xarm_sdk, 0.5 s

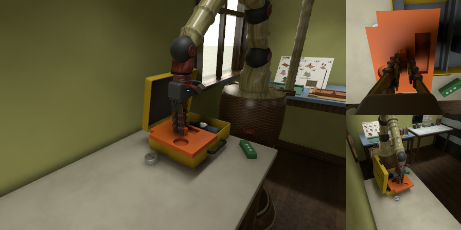R 576 -262 143, 0 -3 -100, -94 34 -1, 15. Base. Camera 1173 -65 454, -86 -33 -38, -35 94 -2
arm.set_servo_cartesian([576.2, -262.1, 142.6, -179.6, -1.6, -110.0])
arm.set_gripper_position(99)
base.move(0.0, 0.0, 0.0)

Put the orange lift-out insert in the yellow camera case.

arm.set_servo_cartesian([511.4, -274.0, 136.1, -180.5, -2.0, -109.4])
arm.set_gripper_position(57)
